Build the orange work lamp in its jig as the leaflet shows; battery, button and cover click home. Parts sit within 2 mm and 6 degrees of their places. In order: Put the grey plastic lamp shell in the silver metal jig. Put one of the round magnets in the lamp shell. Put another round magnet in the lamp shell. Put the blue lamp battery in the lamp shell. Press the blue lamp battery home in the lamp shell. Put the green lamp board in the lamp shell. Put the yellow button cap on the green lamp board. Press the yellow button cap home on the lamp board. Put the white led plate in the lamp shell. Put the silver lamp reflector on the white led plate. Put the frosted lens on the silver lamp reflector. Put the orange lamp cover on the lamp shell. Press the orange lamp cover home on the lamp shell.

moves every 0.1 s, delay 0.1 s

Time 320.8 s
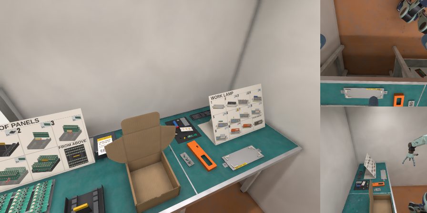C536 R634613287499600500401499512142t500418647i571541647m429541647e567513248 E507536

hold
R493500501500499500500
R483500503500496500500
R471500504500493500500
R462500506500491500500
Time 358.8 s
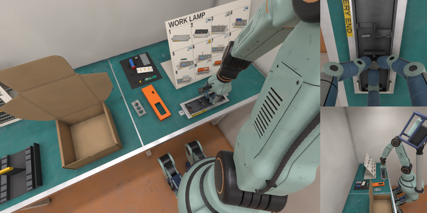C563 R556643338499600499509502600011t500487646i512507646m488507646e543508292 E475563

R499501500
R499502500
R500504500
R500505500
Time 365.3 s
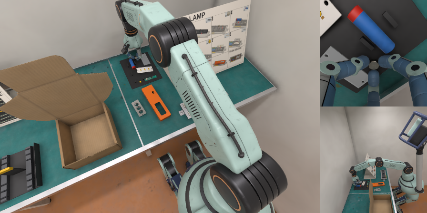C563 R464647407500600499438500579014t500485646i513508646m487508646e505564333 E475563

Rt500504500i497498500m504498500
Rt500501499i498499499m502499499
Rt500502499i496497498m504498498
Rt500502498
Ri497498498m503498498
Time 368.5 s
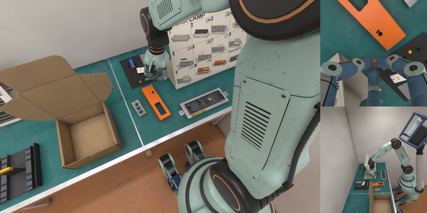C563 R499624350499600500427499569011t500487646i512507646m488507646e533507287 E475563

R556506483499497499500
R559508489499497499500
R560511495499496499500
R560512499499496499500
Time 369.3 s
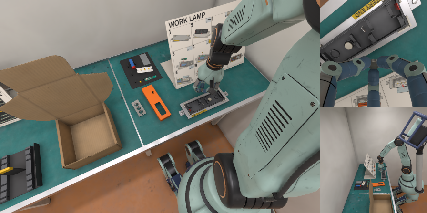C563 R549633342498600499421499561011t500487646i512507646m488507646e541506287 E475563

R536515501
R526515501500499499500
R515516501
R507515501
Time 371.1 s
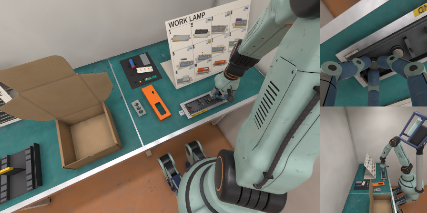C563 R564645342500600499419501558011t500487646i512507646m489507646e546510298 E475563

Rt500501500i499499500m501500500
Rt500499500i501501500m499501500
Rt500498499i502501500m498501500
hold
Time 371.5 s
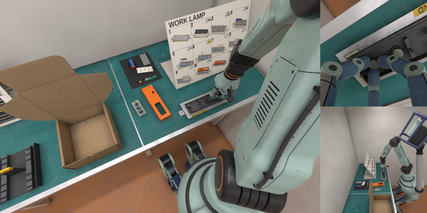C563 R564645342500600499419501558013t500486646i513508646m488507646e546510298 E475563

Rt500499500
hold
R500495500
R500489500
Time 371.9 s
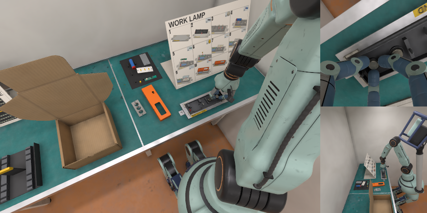C563 R564645342500600499419501558015t500484646i514508646m487508646e546510297 E475563

R501484500t500499500m499501500
R501482500
R500483500m498501501
R499487500t500499501
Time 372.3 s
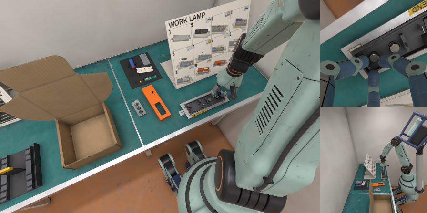C563 R565637342500600499419501558017t500484646i514508646m486508646e544507291 E475563

R500493500
Ri501501500
hold
hold
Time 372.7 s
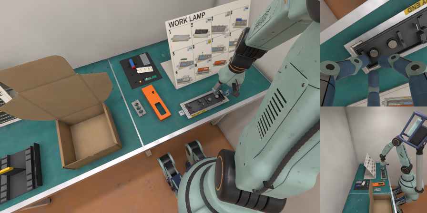C563 R565635342500600499419501558019t500483647i515509646m485509647e544507290 E475563

R498492501
R495482502500498500500
R485474505500494500500
R474470508500491500500
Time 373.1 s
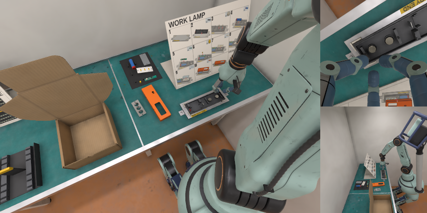C563 R561628344500600499416501555019t500483647i515509646m485509647e542505285 E475563

R466471512500489500500
R462474513499487501500
R465479512499488501500
R471484510500490501500
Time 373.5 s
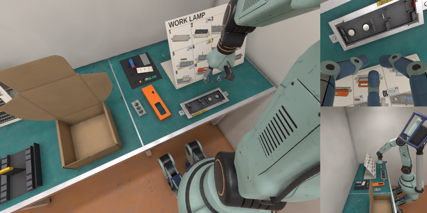C563 R547617348501600499408501539019t500483647i515509646m485509647e540503279 E475563

R479488507500492501500
R487492504500495501500
R494497502
R498499501
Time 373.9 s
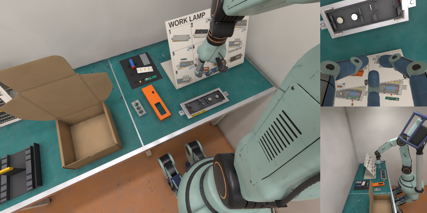C563 R540613351500600499405501532019t500483647i515509646m485509647e539503278 E475563

R500500500500500500500
hold
R500500500 B499500500
B494500500
B486500500
B484500500
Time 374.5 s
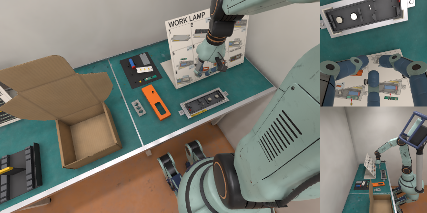C563 R540613350500600499405501532019t500483647i515509646m485509647e540503277 E475563

hold
hold
hold
hold
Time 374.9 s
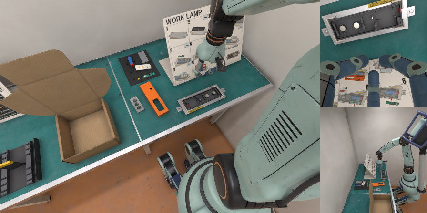C563 R540613351500600499405501532019t500483647i515509646m485509647e540503278 E475563

hold
R500500500
hold
hold
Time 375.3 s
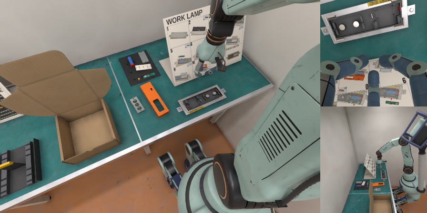C563 R540613351500600499405501532019t500483647i515509646m485509647e540503278 E475563

hold
R500503500
R500510500e499509501
R500519501e498518501
R500524500e497523502
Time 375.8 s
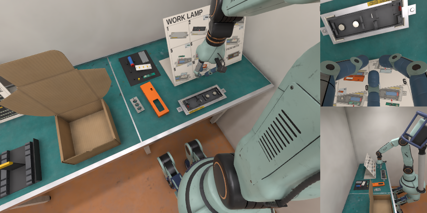C563 R540614350500600499405501532019t500483647i515509646m485509647e539503278 E475563

R500524500e497522502
R500522500e497522501
R500517500e497521497
R500510499e497519494
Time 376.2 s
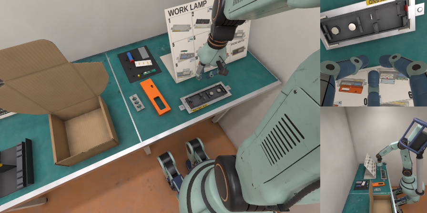C563 R542613347500600499405501532019t500483647i515509646m485509647e540503275 E475563

hold
hold
hold
hold
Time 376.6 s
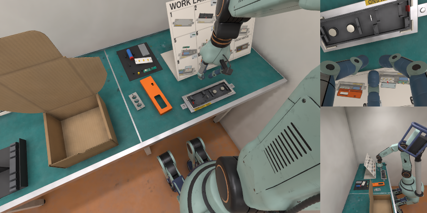C563 R542611346500600499405500532019t500483647i515509646m485509647e540503273 E475563

hold
R493492499t500492500i507504501m493504500
R482484499499502501500
R465480498499503502500
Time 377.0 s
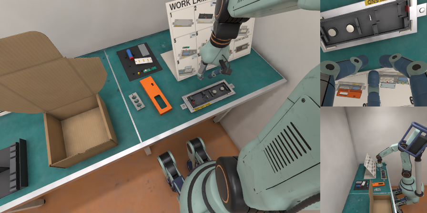C563 R540609346500600499405500532026t500479647i518511647m482510647e540502271 E475563

R450480498498504502500i502501500
R441483501498505503500
R438487506498506504500
R439494516497506505500
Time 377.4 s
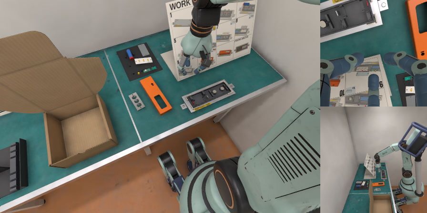C563 R518601346497600497408499538034t500475647i522513647m478513647e540502273 E475563

R442502526497506505500
R447509535498506504500
R452513541498507504500
R456517545498506505500
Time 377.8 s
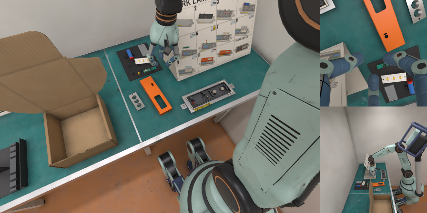C563 R493602358492599493412496547034t500475647i522513647m478513647e531510292 E475563

R460520547499505505500
R461521549499506504500
R462521549499506504500
R465521546500505504500
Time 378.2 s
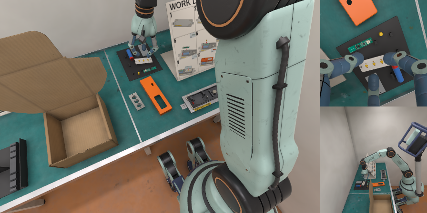C563 R476610378487599491416494555034t500475647i522513647m478513647e520526312 E475563

R469521541500505504500
R475520532500504503500
R483519523501503503500
R490519514
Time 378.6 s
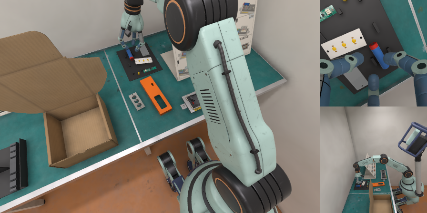C563 R463618394482598490420491560034t500475647i522513647m478513647e513544324 E475563

R496517507
R498510503
R500504501500500500500
hold
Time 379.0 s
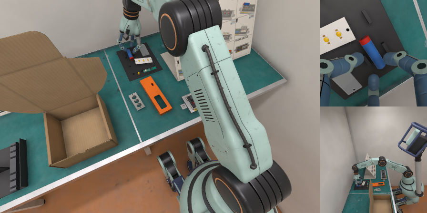C563 R461624397481598491421490560034t500475647i522513647m478513647e512547326 E475563

R500500500
R500501500
R499507500
R498513499499500500500
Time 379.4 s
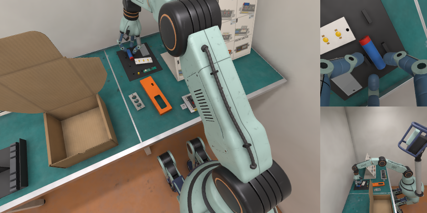C563 R461626397481598491421490560034t500475647i522513647m478513647e512548326 E475563

R498515499
R499513500
R500508500
hold
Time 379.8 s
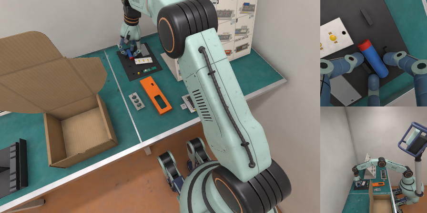C563 R460630396481598490421491561034t500475647i522513647m478513647e511550327 E475563

Rt500505500i495497500m504497500
hold
Rt500505500i495497500m504497500
R500501500i499499500m502499500
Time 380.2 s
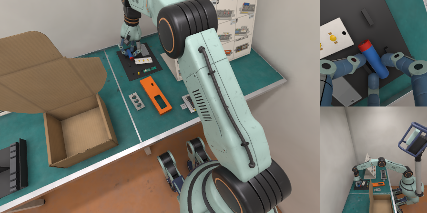C563 R460630396481598491421491561026t500479647i518510647m481511647e511550327 E475563

Rt500503498i495497497m504498498
Rt500506497i491495495m508495496
Rt500506497
Ri493496497
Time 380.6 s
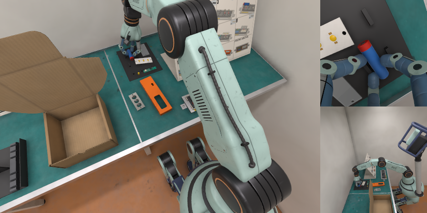C563 R460630396481598491421491561023t500480646i516510646m482510646e511550327 E475563

hold
Rt500503499i496497498m505498498
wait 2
R500497500m505497498
R500494500
R500489500
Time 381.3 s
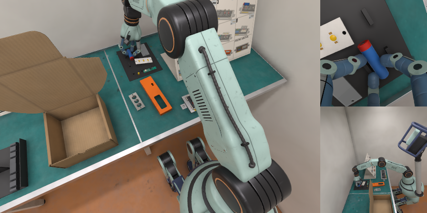C563 R460629396481598491421490561023t500480646i517510646m483509646e512549327 E475563

R500487500i495497498
R500487500t500503499i494497498m503500499
R500488500
R500492500
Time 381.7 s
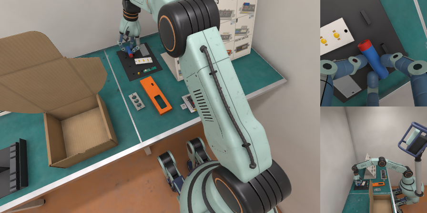C563 R460624396481598491421490561022t500481646i517510646m484508645e512548326 E475563

hold
Ri494496497
Rm504500499
R501499499500501500500
R503494495500504499500m504501499
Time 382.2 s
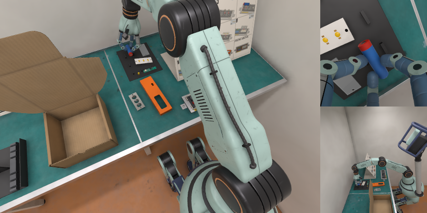C563 R460623396481598491421491561021t500481646i517510646m484508646e512547326 E475563

R506489490501508498500
R513489478501516496500
R521492467501524494500i494497497m504499498
R526495459501530492500t500503499i493496497
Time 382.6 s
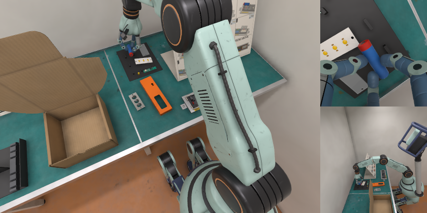C563 R465619389484599495433493574021t500481646i517510646m484508646e516533317 E475563

R528497455500533490500t500504498m505498497
R530498454498534490500i492495496
R531499454497534490500t500505498i491495496m506498498
R534499455496533491500m505499499
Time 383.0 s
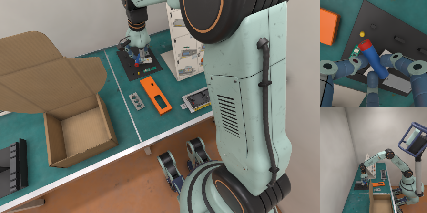C563 R478618370497600500476499597020t500482645i517510646m485507644e522518302 E475563

R539498456495531492500m505500499
R543498459494528493500m505499498
R546499462494525494500
R548499466495520495500
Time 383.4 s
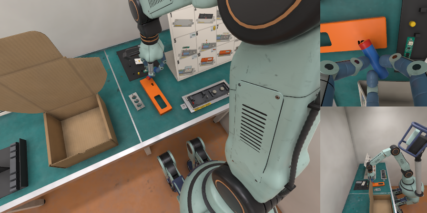C563 R496618351506600493522506597016t500485645i516509646m486506644e530509290 E475563

R550498469495517496500
R553498472496514497500t500503499
R554498474497511498500
R551499476497509498500
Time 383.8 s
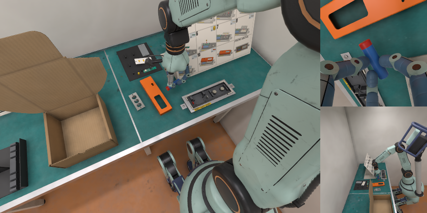C563 R518617338508599486545509589016t500485644i515509646m486505644e538504278 E475563

R547501479497508498500m504500499
R538504484497506498500t500501500i498499499
R529507488498504498500t500494503i506504504m494504504
R518510493499502499500t500495503i507504504m494503504
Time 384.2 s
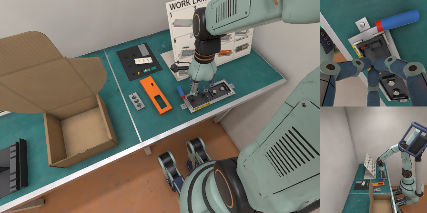C563 R537618329507598482555511583006t500487644i508505643m491505643e540502273 E475563

R508512497499501499500
R503508500
hold
hold
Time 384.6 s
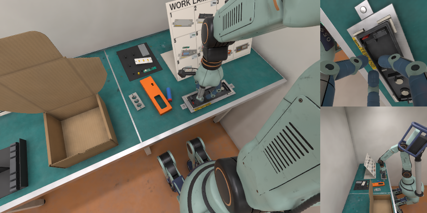C563 R540622328508598481556511582018t500482647i515509646m485508647e539503275 E475563

hold
R496495501501496501500t500493500i506504500m494504500
R491491503503491502500t500492500i507504500m493504500
R483491505505482503500m494504500
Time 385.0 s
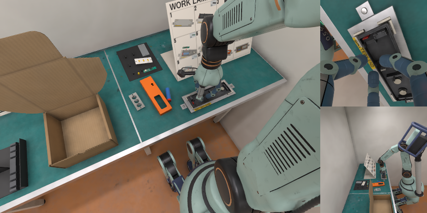C563 R538620328508598484550510586028t500477647i519511646m481511646e540502272 E475563

R476494507507474505500
R472497509508470507500
R471499509508469508500
R471500510506469509500
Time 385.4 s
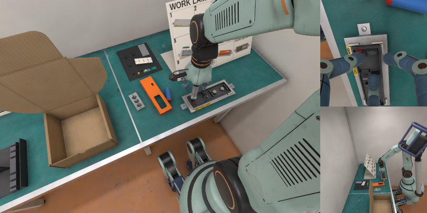C563 R527618332503600497509503600035t500474647i522513646m478513647e541501268 E475563

R471500510505468510500
R471502510504468511500
R473504510503470511500
R476507510502473510500
